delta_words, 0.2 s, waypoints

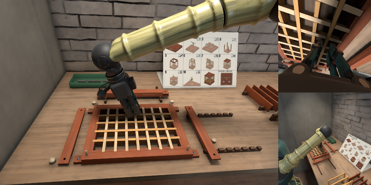R -7 395 458, 37 93 3, -8 0 100, 23. Camera 450, 2 57 82, 100 -4 0

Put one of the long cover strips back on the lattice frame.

R left 6 up 19 away 16 tipaway 0 open 21
